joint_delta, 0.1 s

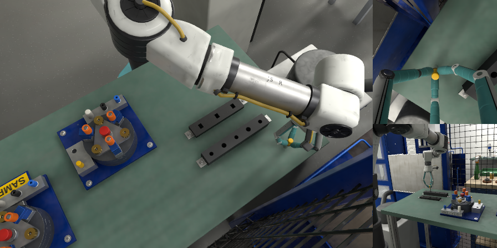R joints 73 28 -83 43 -101 74 35, 706 -235 45, 6 0 -100, -94 33 -5, 9, tips 0 -10 198, 10 6 199, -10 6 198. Torso joints 483. Base. Camera 593 -598 742, -21 35 -91, 86 51 -1

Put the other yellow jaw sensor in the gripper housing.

R510517500531501513514491t500508498i488493495m512493495 B500500500
